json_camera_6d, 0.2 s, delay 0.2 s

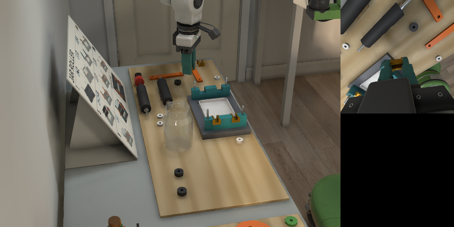R 58 -142 1506, 3 84 54, 34 -51 79, 24. Base. Camera 796, -3 -84 -54
{"arm": {"position": [0.058, -0.142, 1.506], "rotation": [-0.939, -0.164, 0.301, 0.342, -0.511, 0.788], "gripper": 0.024}, "base": [0.000, 0.000, 0.000]}

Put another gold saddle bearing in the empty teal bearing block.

{"arm": {"position": [0.094, -0.124, 1.464], "rotation": [-0.990, 0.098, -0.104, -0.140, -0.530, 0.836], "gripper": 0.015}, "base": [0.000, 0.000, 0.000]}
